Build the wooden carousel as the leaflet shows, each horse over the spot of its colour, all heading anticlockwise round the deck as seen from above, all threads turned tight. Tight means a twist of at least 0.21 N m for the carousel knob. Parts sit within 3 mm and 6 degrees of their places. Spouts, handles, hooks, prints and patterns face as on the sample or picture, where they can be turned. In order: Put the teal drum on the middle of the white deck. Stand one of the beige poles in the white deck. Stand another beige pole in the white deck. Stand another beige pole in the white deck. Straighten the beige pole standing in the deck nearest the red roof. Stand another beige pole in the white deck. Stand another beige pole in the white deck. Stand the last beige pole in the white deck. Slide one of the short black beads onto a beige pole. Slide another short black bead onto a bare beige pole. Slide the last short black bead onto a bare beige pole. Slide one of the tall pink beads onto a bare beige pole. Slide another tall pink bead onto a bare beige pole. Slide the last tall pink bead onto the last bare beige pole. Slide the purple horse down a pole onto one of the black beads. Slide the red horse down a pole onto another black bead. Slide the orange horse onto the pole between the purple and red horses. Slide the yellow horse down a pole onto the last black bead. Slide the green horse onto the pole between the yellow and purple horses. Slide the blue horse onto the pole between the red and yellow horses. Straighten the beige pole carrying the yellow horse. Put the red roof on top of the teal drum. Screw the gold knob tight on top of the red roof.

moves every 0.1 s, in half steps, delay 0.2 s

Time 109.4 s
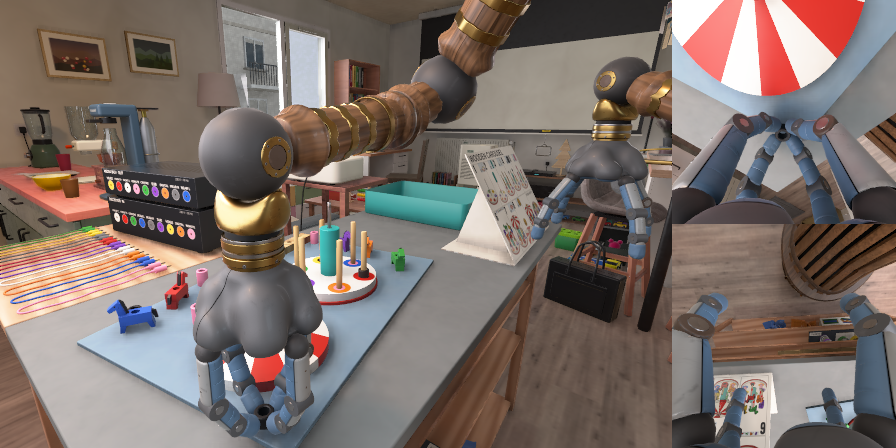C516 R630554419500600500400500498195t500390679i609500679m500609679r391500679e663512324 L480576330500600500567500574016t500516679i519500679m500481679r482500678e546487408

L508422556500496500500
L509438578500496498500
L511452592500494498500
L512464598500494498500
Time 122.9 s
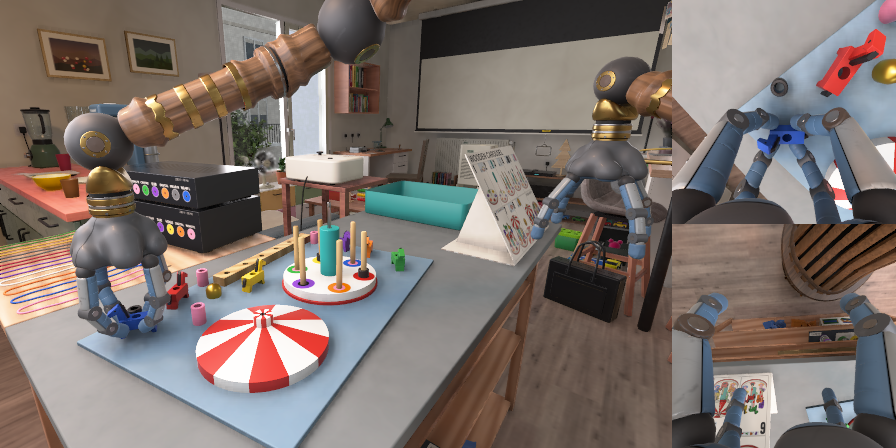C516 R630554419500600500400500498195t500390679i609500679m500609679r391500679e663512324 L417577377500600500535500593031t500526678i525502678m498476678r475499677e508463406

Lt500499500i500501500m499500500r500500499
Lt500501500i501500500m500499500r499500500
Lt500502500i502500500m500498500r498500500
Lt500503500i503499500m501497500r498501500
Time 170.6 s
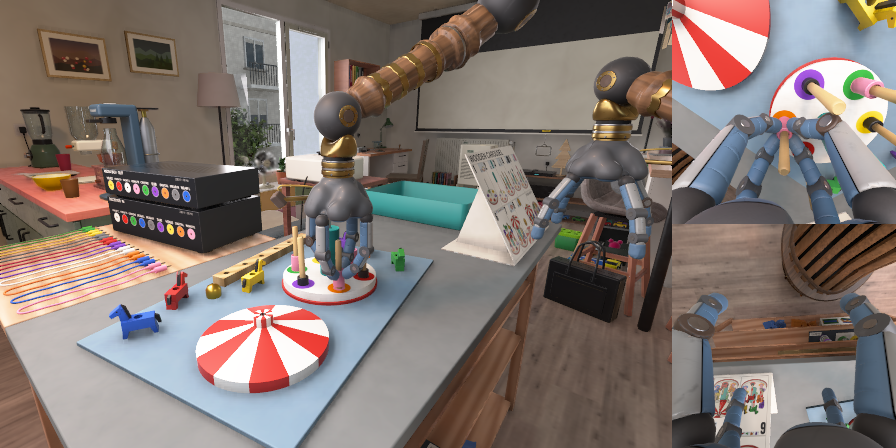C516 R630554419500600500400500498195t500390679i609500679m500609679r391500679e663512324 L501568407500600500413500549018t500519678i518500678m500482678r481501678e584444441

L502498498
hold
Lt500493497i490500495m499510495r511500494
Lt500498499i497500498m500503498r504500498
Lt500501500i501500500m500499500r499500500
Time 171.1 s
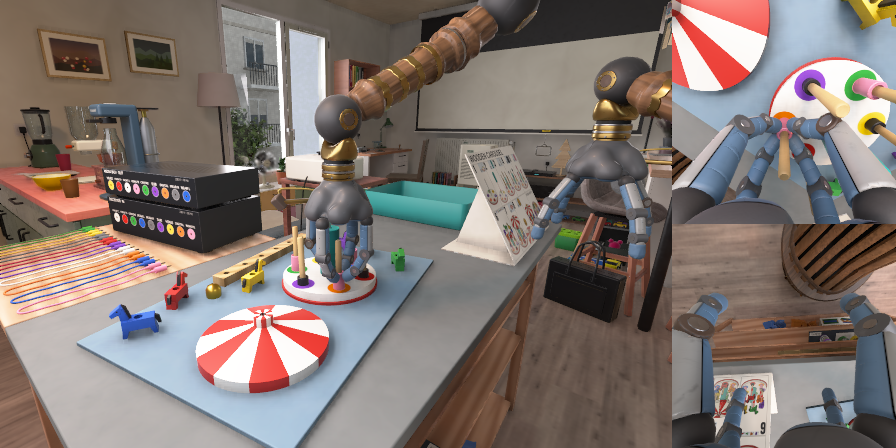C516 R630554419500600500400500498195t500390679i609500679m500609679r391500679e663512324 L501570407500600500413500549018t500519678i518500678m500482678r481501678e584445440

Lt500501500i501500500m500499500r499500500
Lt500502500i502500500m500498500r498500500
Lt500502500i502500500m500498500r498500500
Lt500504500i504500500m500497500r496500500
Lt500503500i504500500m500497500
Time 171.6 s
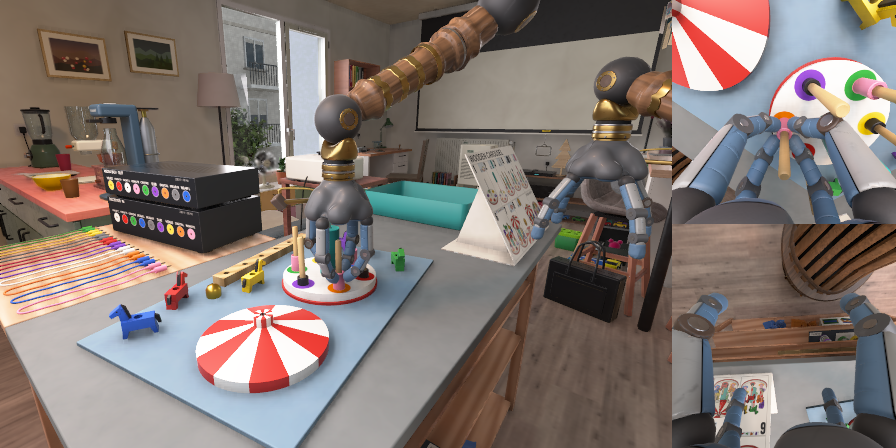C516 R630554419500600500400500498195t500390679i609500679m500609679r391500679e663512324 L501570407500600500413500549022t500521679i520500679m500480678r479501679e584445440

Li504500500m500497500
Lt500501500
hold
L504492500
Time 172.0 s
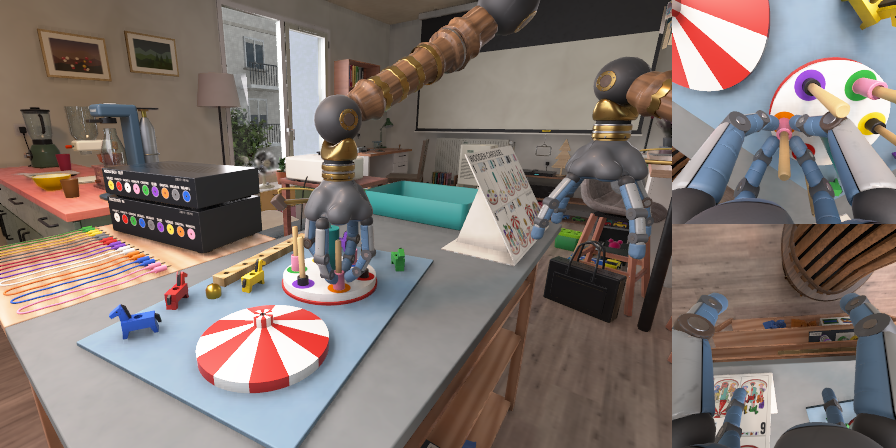C516 R630554419500600500400500498195t500390679i609500679m500609679r391500679e663512324 L501570407500600500413500549028t500524679i523500679m500477678r476501679e584445440

L504486500
L504472500
L502458498
L502434498m500499500
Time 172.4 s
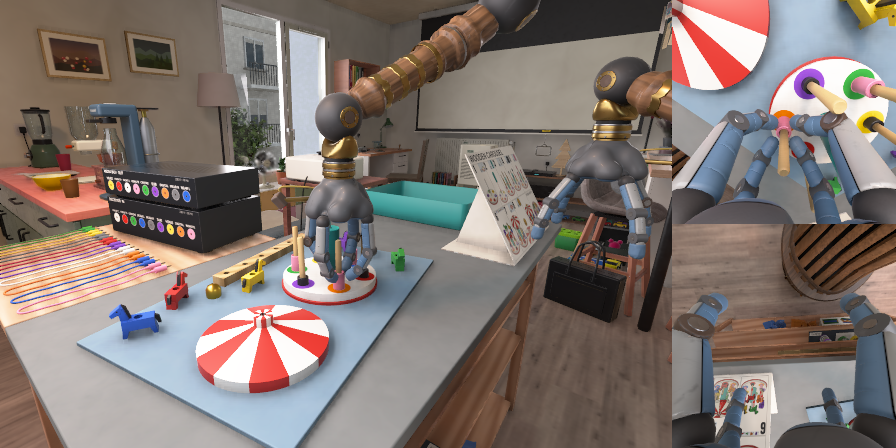C516 R630554419500600500400500498195t500390679i609500679m500609679r391500679e663512324 L502568408500600500413500549030t500525679i525500679m500475678r476501679e585444441

L502414498
L502406500
L502404500e507434516
L502404504500502500500
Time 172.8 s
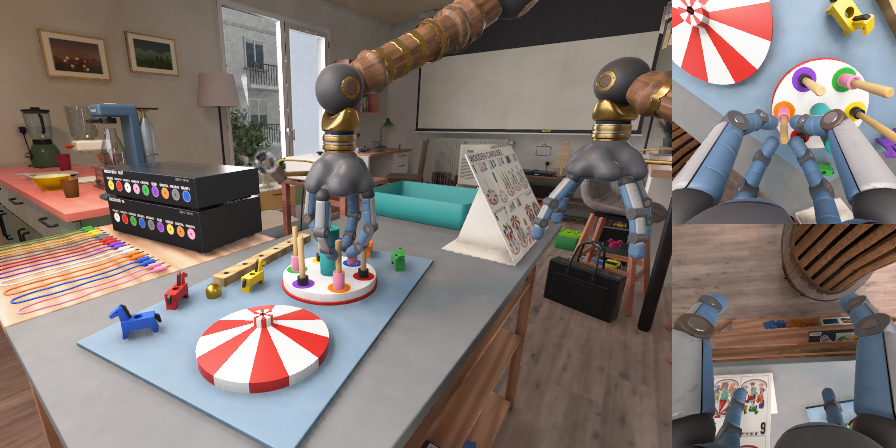C516 R630554419500600500400500498195t500390679i609500679m500609679r391500679e663512324 L502555408500600500413500549030t500525679i525500679m500475678r475501679e587436443

L501408514500506500500
L502426542500516498500
L503450570498526498500
L503484588498532500500
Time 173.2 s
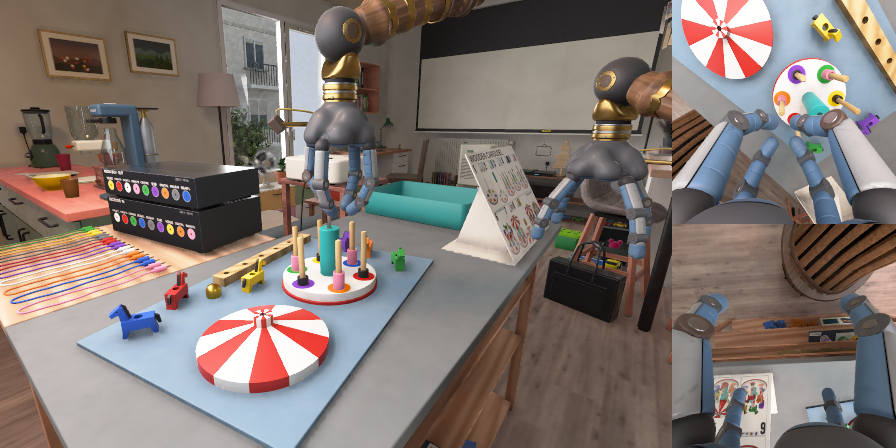C516 R630554419500600500400500498195t500390679i609500679m500609679r391500679e663512324 L502534409499600500414499551031t500525679i525500679m500475678r475500679e590422446

L504512596500536500500
L504528598500536500500e514514495
L504530598502536500500
L504530598502536500500
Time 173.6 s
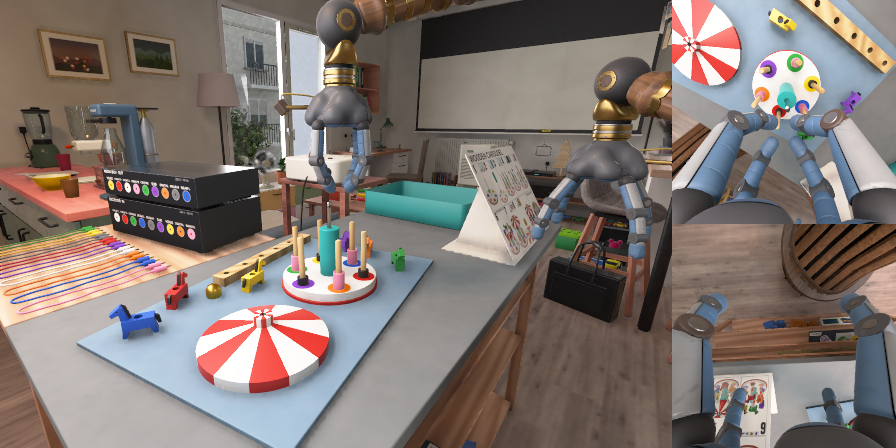C516 R630554419500600500400500498195t500390679i609500679m500609679r391500679e663512324 L502530427500600499428501569031t500525679i525500679m500475678r475501679e596419445

L504530598502536502500
L506532598502536502500e494526496
L506534596502536500500
L503542590502534500500
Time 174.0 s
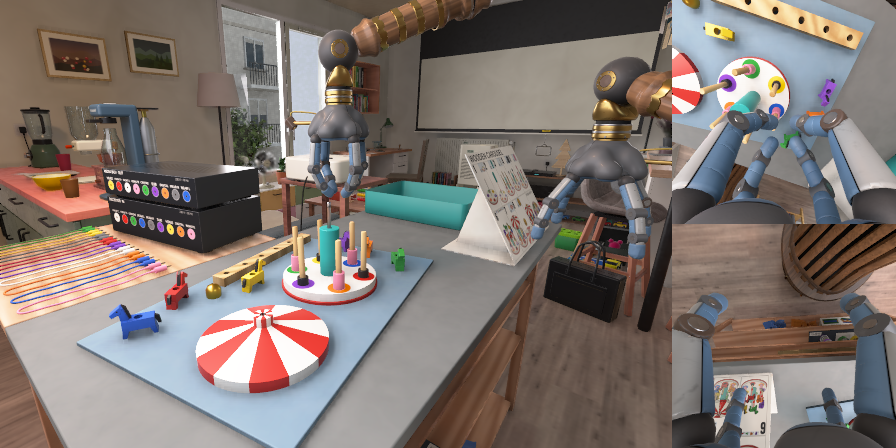C516 R630554419500600500400500498195t500390679i609500679m500609679r391500679e663512324 L502537450500600499450501586031t500525679i525500679m500475678r475501679e597424444

L503556580504530502500
L502572562504524502500e470550493
L502580542502516500500e464550491
L501568520502508500500
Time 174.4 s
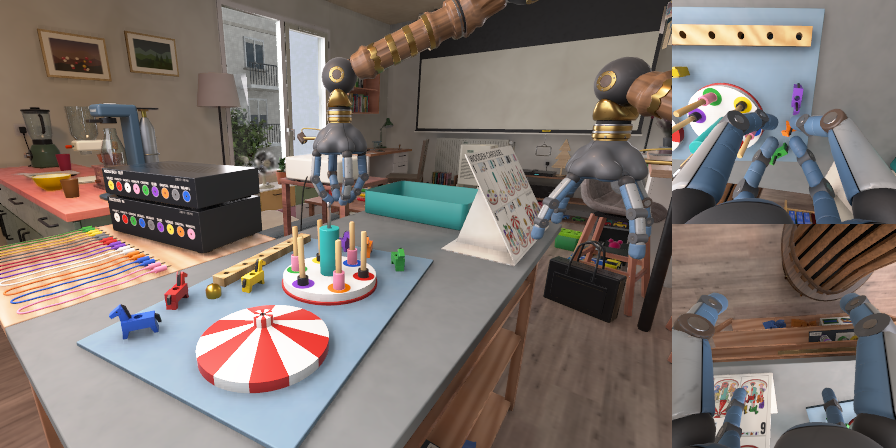C516 R630554419500600500400500498195t500390679i609500679m500609679r391500679e663511324 L503547470500600499474501596031t500525679i525500679m500475678r475501679e593432443

L500546504
L502522498504500502500
hold
L504498498
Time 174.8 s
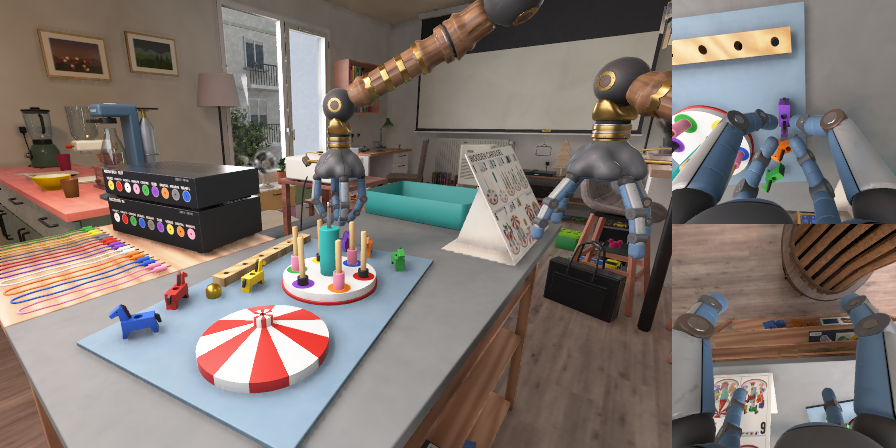C516 R630554419500600500400500498195t500390679i609500679m500609679r391500679e663512324 L503561476500600499482501598031t500525679i525500679m500475678r475501679e587441441

hold
Lt500503500i503500500m500497500r496499500
Lt500508500i508500500m500492500r491499500
hold
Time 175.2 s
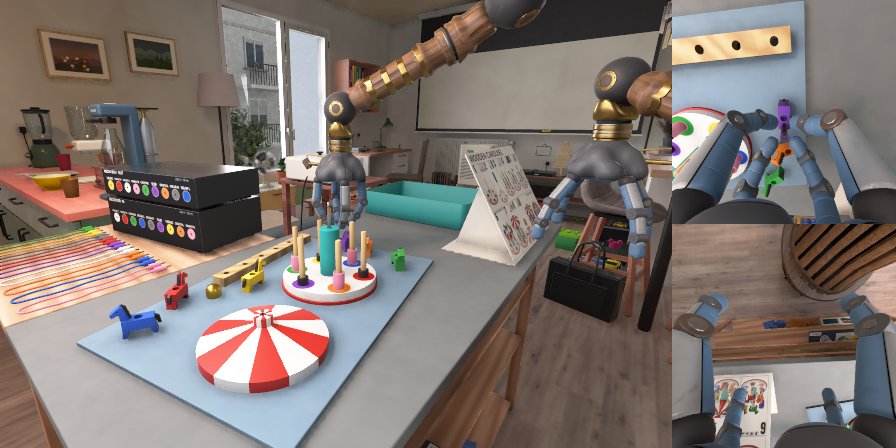C516 R630554419500600500400500498195t500390679i609500679m500609679r391500679e663512324 L503563476500600500481500598031t500525679i525500679m500475678r475501679e588442441

Lr494500500
hold
hold
L502500498
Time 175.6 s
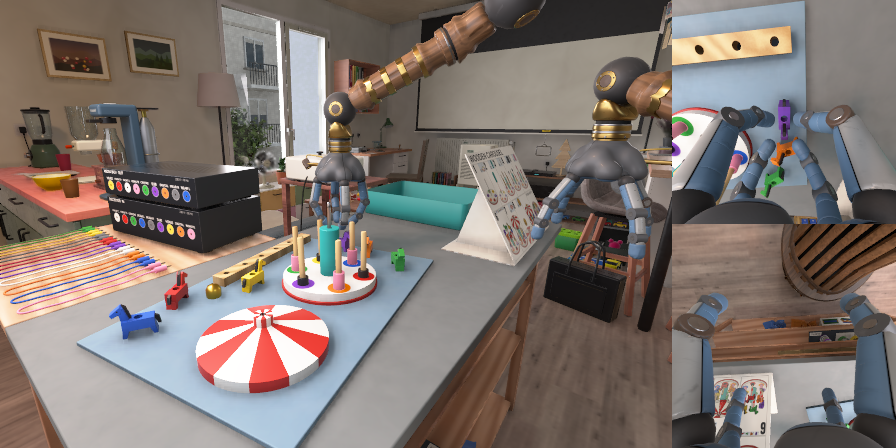C516 R630554419500600500400500498195t500390679i609500679m500609679r391500679e663512324 L503563476500600500481500598045t500532679i532500679m500468678r468500679e588442441

L502512498
L502528498
L502544498
L502550498e476530491
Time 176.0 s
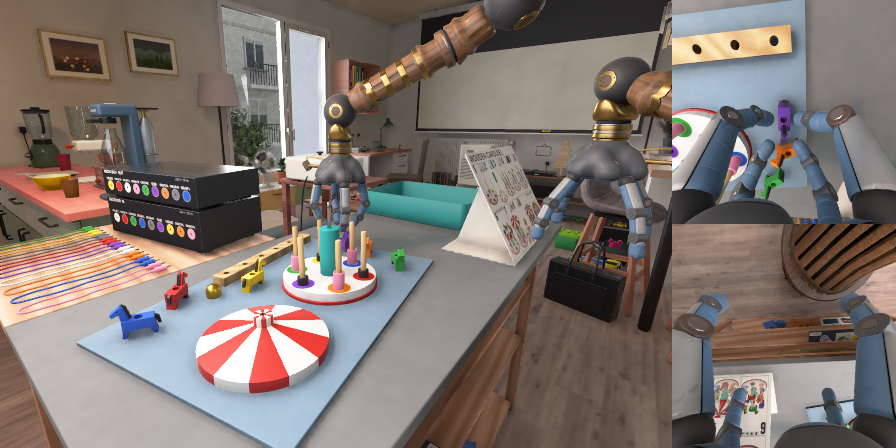C516 R630554419500600500400500498195t500390679i609500679m500609679r391500679e663512324 L503565476500600500481500598046t500533679i533500679m500467678r467500679e587443441

L502540498
L502526498
L502512498
hold
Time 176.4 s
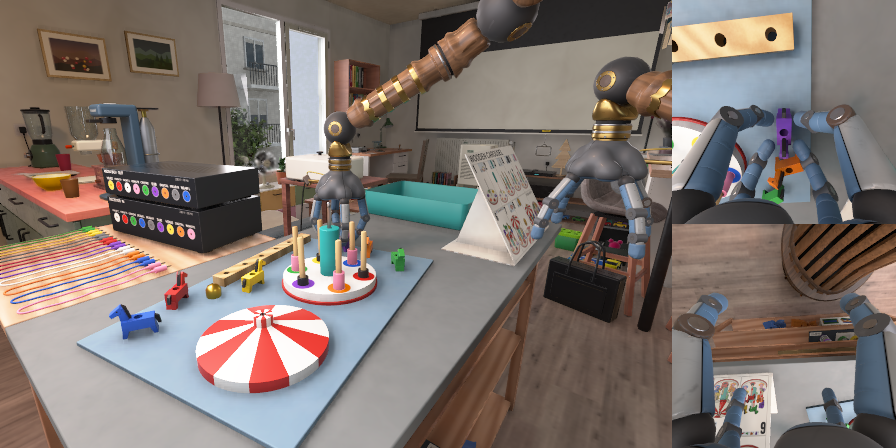C516 R630554419500600500400500498195t500390679i609500679m500609679r391500679e663511324 L503575476500600500481500598046t500533679i533500679m500467678r467500679e584449439

hold
Lt500498500i498500500m500502500r502500500
Lt500496500i495500500m500504500r504500500
Lt500496500r504500500
Lt500496500i495500500m500504500r504500500
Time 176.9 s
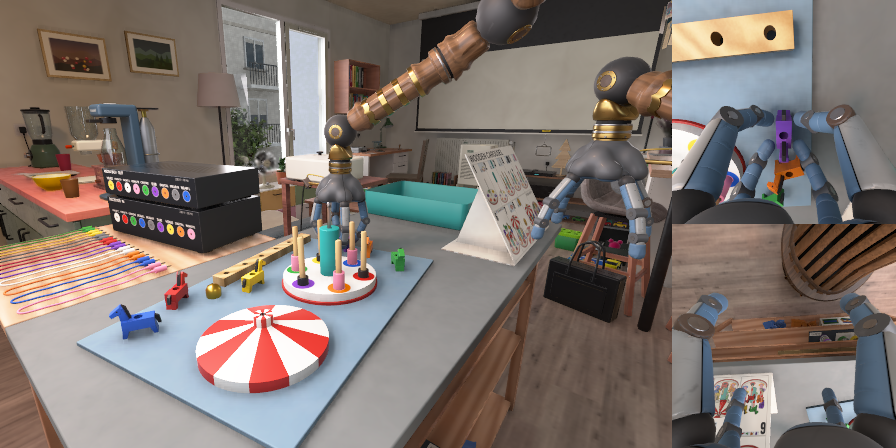C516 R630554419500600500400500498195t500390679i609500679m500609679r391500679e663511324 L503576476500600500481500598046t500533679i533500679m500467678r467500679e583450438

Lt500496500i495500500m500504500r505500500
Lt500496500i495500500m500504500
Lt500501500i500501500m500505500r505500500
Lt500498499i496501498m500503499r503500499
Lt500495497i492501495m499507496r507500496
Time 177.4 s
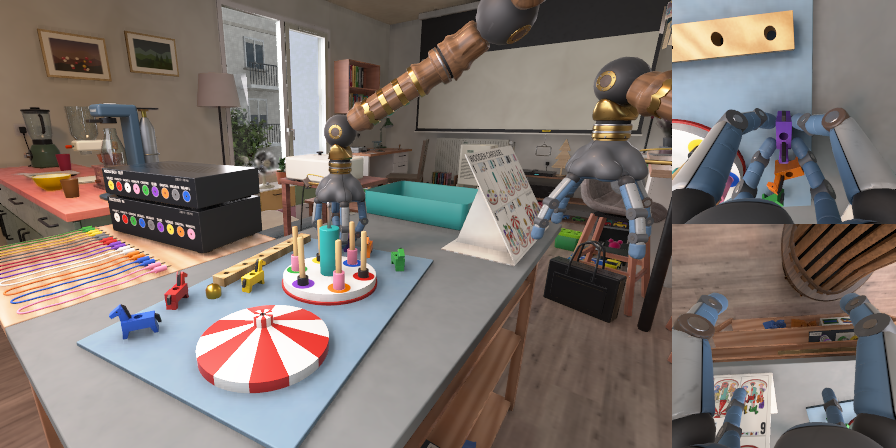C516 R630554419500600500400500498195t500390679i609500679m500609679r391500679e663511324 L503576476500600500481500598035t500527679i527499680m500472679r473500679e583450438

Lt500493497i490501495m499507496r508499496
L502494498
L502478498i492503497r506497497
L502456498m498505497
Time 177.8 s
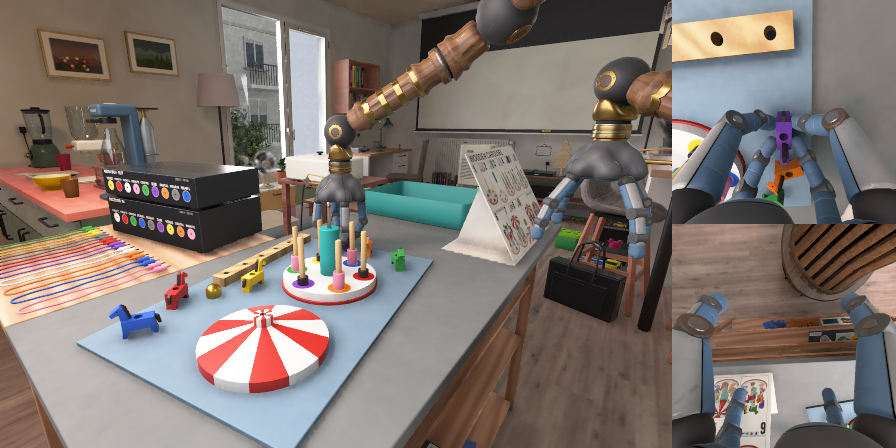C516 R630554419500600500400500498195t500390679i609500679m500609679r391500679e663511324 L503576476500600500481500598032t500526678i525498678m501475678r475502678e583450438

L502430500
L502410498e523448517
L500402488e519440519
L495404476498502498500i492505497m497505498e517442515
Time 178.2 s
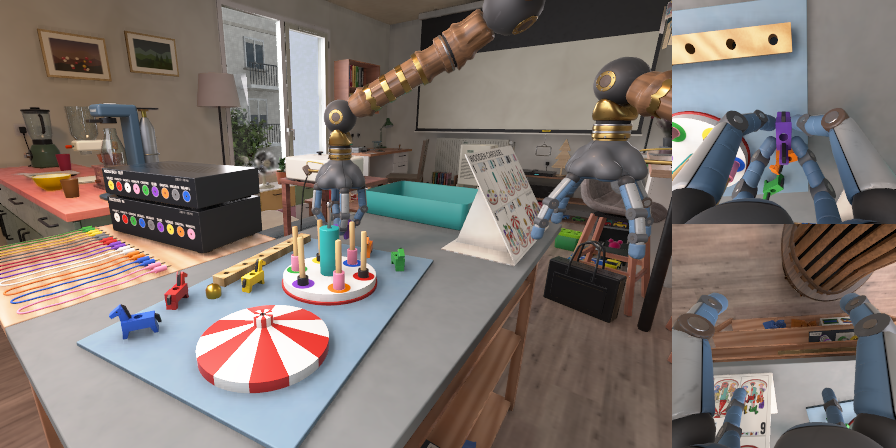C516 R630554419500600500400500498195t500390679i609500679m500609679r391500679e663511324 L503565476499600501481499598031t500526678i525498678m502475677r475501678e587445440

L486412454498504498500e512450512
L482422437500504500500
L477438419500506500500
L473452407498508500500i492506496m496505498r505496498
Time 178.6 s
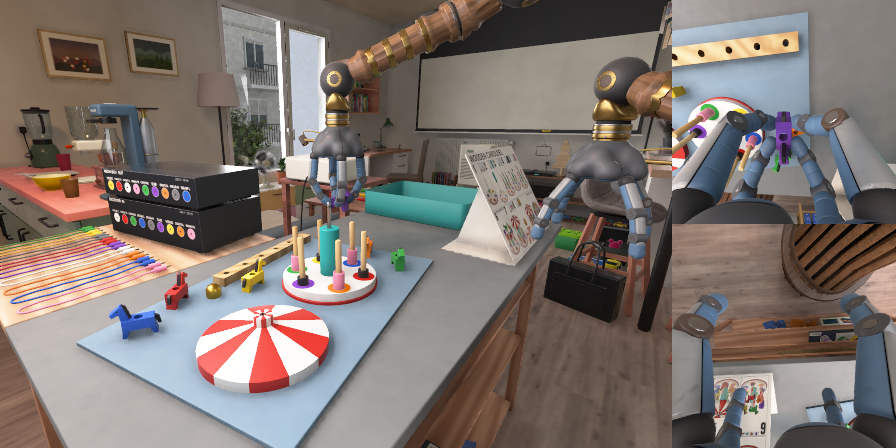C516 R630554419500600500400500498195t500390679i609500679m500609679r391500679e663512324 L501545469500600501483499599032t500526678i525498678m502475677r475501678e592432444

L470460401498508500500e484490505
L470462401498508500500e476484507
L470464399498508498500
L470464399498508500500
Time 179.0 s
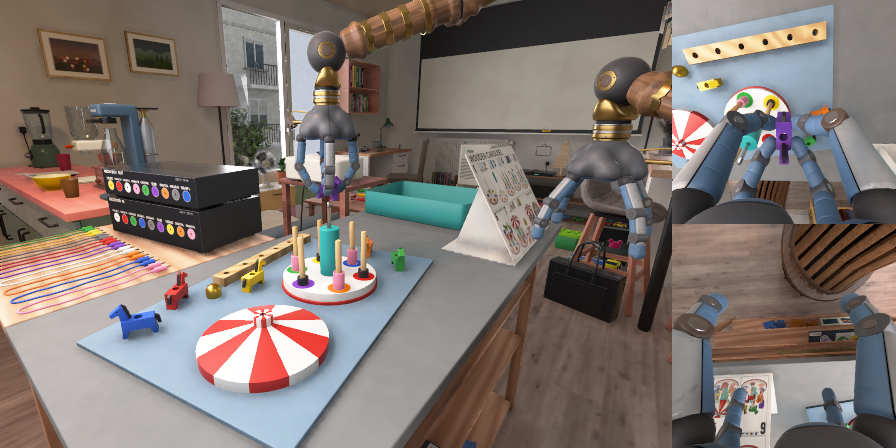C516 R630554419500600500400500498195t500390679i609500679m500609679r391500679e663512324 L495535450499600501489499599032t500526678i525499678m501475677r475501678e593427445

L470466399498508500500
L472474401498508500500m496505498r506495497e460504503
L470502405498508500500
L475536417498506500500
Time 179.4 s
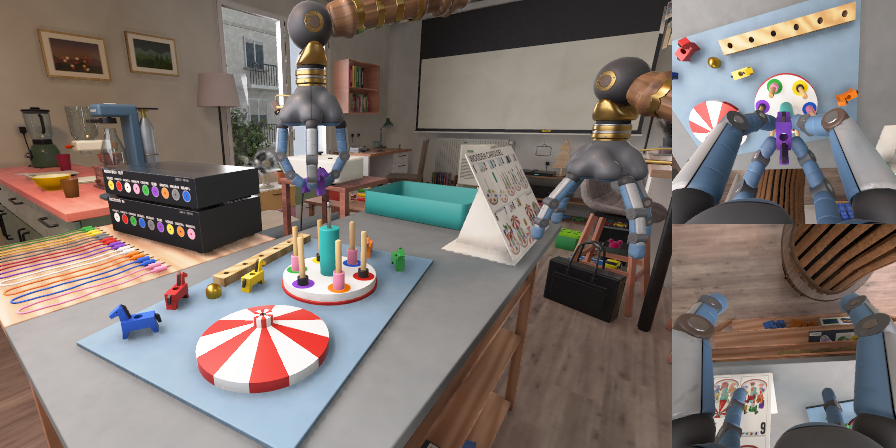C516 R630554419500600500400500498195t500390679i609500679m500609679r391500679e663512324 L489529431500600501495499600032t500526678i525499678m501475677r475501678e587426446

L486570444498504500500
L495586476500502500500
L502574494e486540489
L502550496
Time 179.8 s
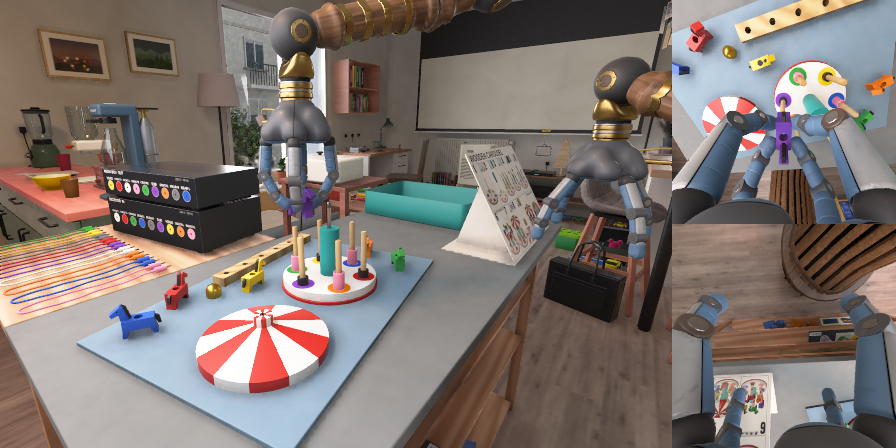C516 R630554419500600500400500498195t500390679i609500679m500609679r391500679e663512324 L483538413500600500500500600032t500526678i525498678m501474678r475501678e577434444

L504524498
hold
Lm495505498r505494498
hold
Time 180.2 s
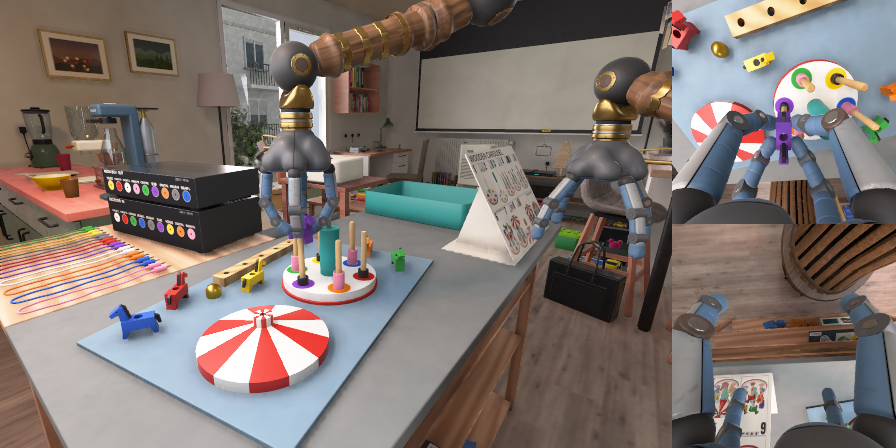C516 R630554419500600500400500498195t500390679i609500679m500609679r391500679e663512324 L483548413500600500500500600032t500526678i525499678m501474678r475501678e575441443

hold
L500502498
L500504498
L502506498
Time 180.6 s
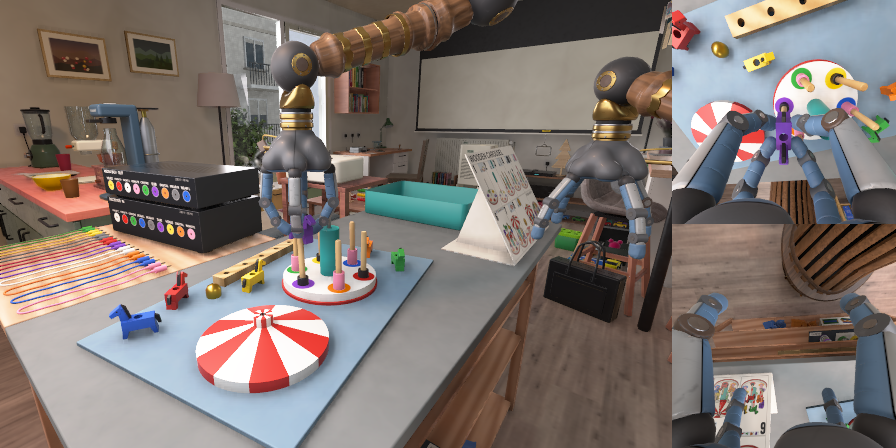C516 R630554419500600500400500498195t500390679i609500679m500609679r391500679e663512324 L483548413500600500500500600032t500526678i525498678m501474678r475500678e576441443

L502506498
L502506498
L502506498
hold
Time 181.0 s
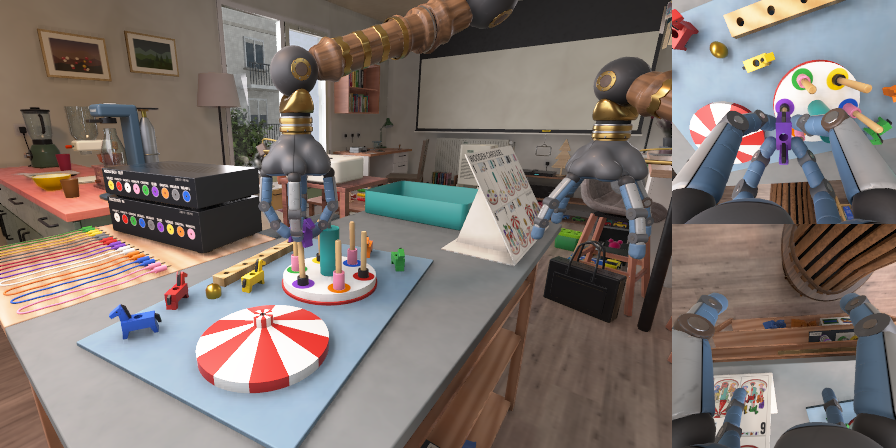C516 R630554419500600500400500498195t500390679i609500679m500609679r391500679e663512324 L483550413500600500500500600032t500526678i525498678m501474678r475500678e575442442

hold
hold
L506510498
L508524498
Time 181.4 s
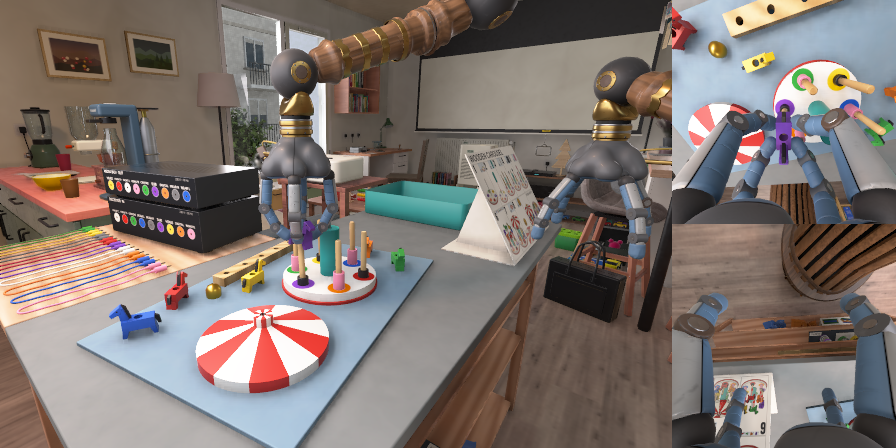C516 R630554419500600500400500498195t500390679i609500679m500609679r391500679e663512324 L483551413500600500500500600032t500526678i525498678m501474678r475500678e575442442

L506542498
L502556498
L502562498
L502556498
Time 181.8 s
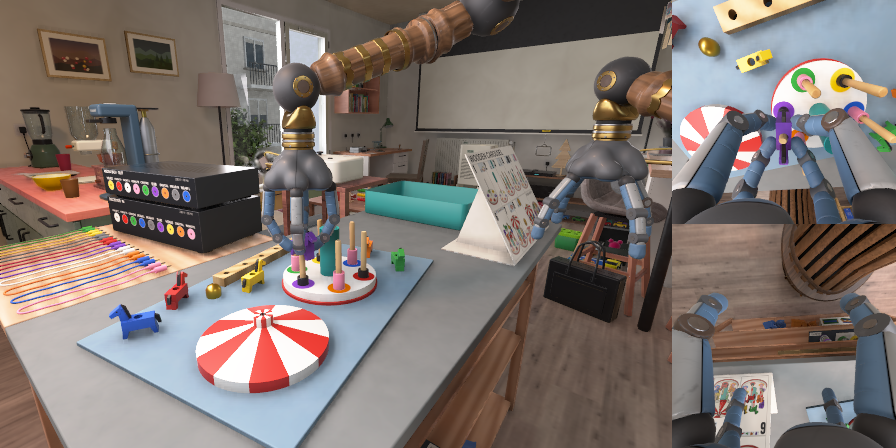C516 R630554419500600500400500498195t500390679i609500679m500609679r391500679e663512324 L483557413500600500500500600032t500526678i525498678m501474678r475500678e575445441

L502540498
L502524498
L502510498e492502498
hold
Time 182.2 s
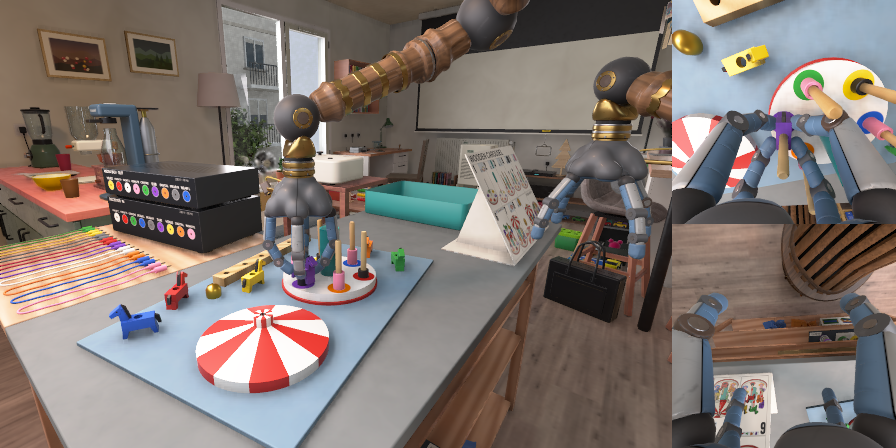C516 R630554419500600500400500498195t500390679i609500679m500609679r391500679e663512324 L483570413500600500500500600032t500526678i525498678m501474678r475500678e574453438

hold
hold
Lt500498499i496503499m497503499r503497499
Lt500501500i499500500m500501500r501500500
Li501500500m500499500r499500500
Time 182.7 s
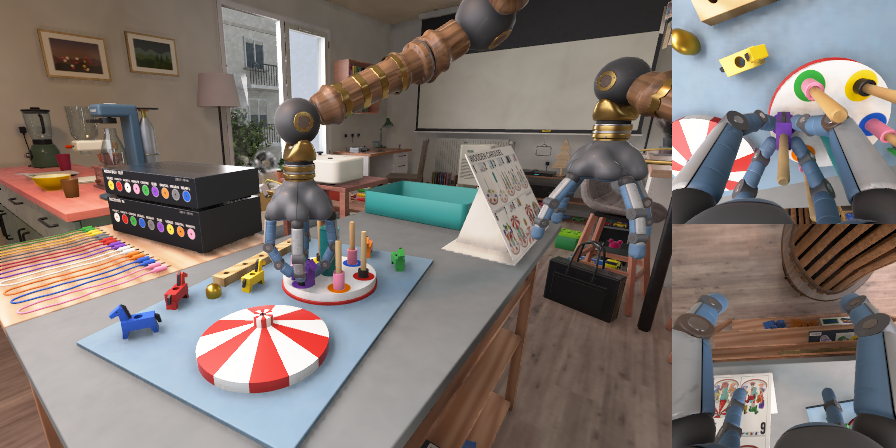C516 R630554419500600500400500498195t500390679i609500679m500609679r391500679e663512324 L483571413500600500500500600032t500526678i525498678m501474678r475500678e573453438

Lt500502500i502501500m500498500r498500500
Lt500502500i502501500m499497500r497499500
Lt500503500i503501500m499497500r497499500
Lt500505500i507501500m499495500r495499500
Li506502500
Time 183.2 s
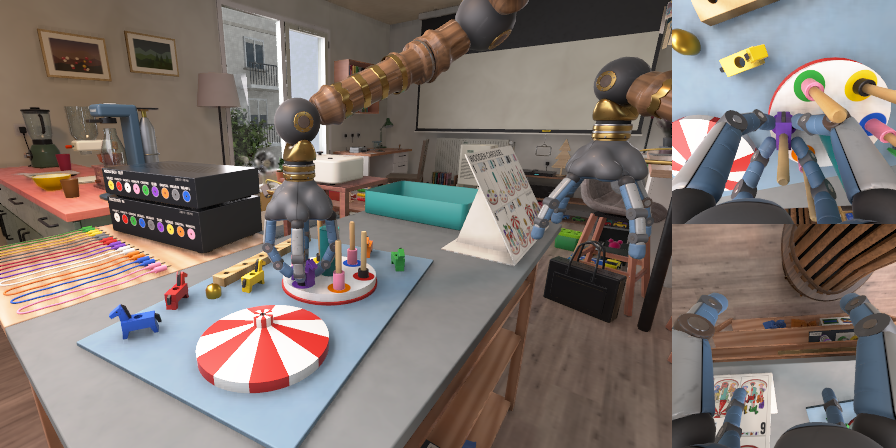C516 R630554419500600500400500498195t500390679i609500679m500609679r391500679e663512324 L483571413500600500500500600036t500528678i527498679m502472678r473501678e573453438

Lr496500500
hold
L502496498
L504490496m499499501
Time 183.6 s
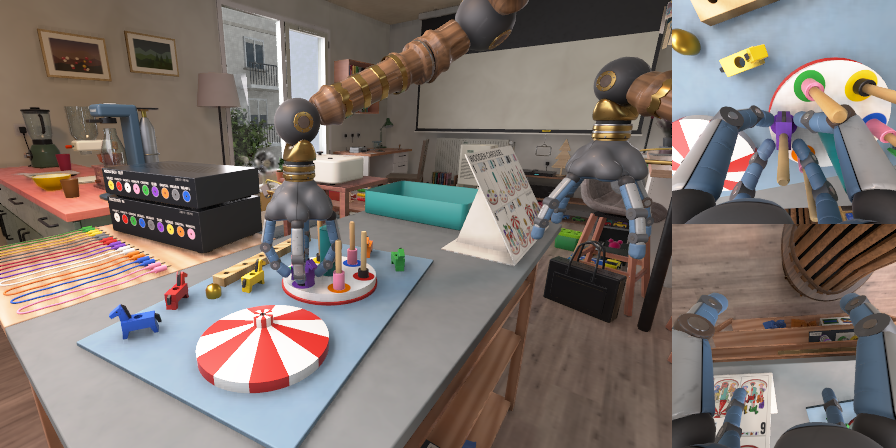C516 R630554419500600500400500498195t500390679i609500679m500609679r391500679e663512324 L483571413500600500500500600045t500533678i533500679m501468678r468500678e573453438

L504480496t500500501
L504468496
L502448496
L500428498
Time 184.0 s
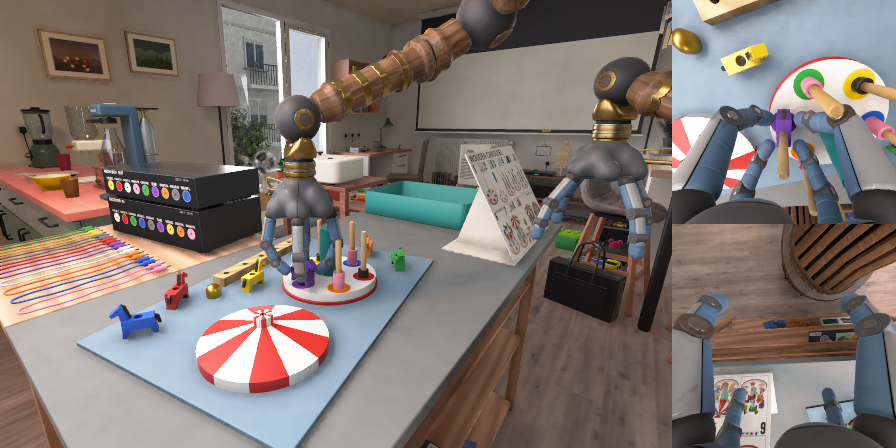C516 R630554419500600500400500498195t500390679i609500679m500609679r391500679e663512324 L484569413500600500500500600047t500533678i533500679m500467679r467500678e574452438

L490418496500504500500
L472418493500512500500e478466513
L448436490500520498500e454478508
L427464487498528498500
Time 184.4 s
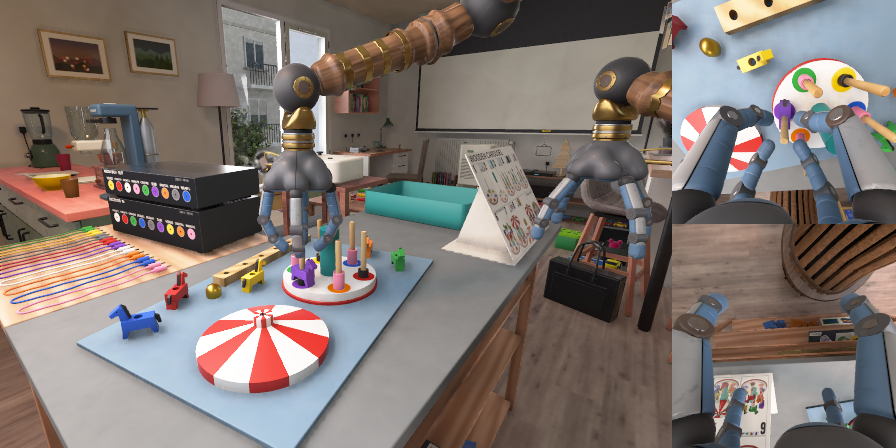C516 R630554419500600500400500498195t500390679i609500679m500609679r391500679e663512324 L483555412499600500501500600047t500533679i533500679m500466679r467500678e575445441

L417490485500534500500
L417508485500536500500
L417514485500534500500e423528477
L419516485502534500500e421524473
